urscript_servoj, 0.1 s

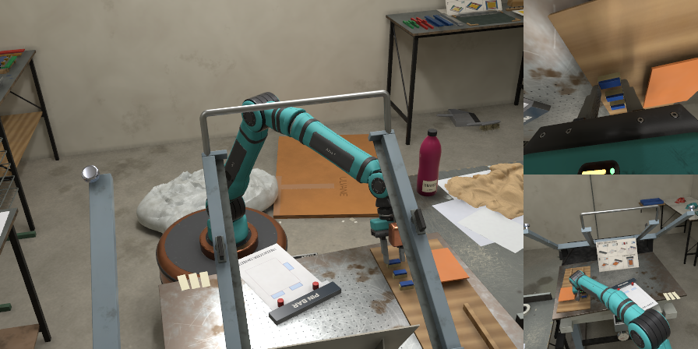R joints 0 24 78 -15 58 38, 969 -54 39, 34 -22 -91, 54 84 0, 37. Base. Camera 1736 -1172 1090, -67 55 -49, 66 75 -6
servoj([0.0069, 0.4158, 1.3595, -0.2554, 1.0142, 0.6605])
rq_move(168)
set_base([0.000, 0.000, 0.0000])

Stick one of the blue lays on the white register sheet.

rq_move(198)
